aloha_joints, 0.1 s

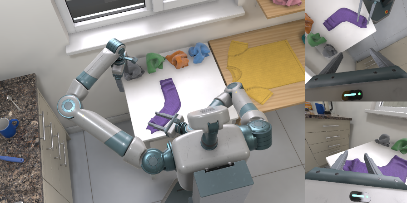R joints 60 11 -108 132 161 80 83, 440 177 848, 66 68 -31, 72 -70 0, 65. L joints 115 48 -93 102 110 -101 122, 567 286 1099, 0 0 -100, -92 39 0, 110. Torso joints 637. Base. Camera -485 254 2536, 52 -5 -85, -22 -97 -8
[2.012, 0.840, -1.631, 1.782, 1.914, -1.769, 2.132, 0.86, 1.043, 0.199, -1.883, 2.302, 2.815, 1.397, 1.448, 0.51, 0.637, 0.000, 0.000, 0.000]

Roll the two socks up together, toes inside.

[2.012, 0.840, -1.631, 1.782, 1.915, -1.769, 2.132, 0.86, 1.033, 0.203, -1.890, 2.290, 2.800, 1.385, 1.452, 0.51, 0.637, 0.000, 0.000, 0.000]
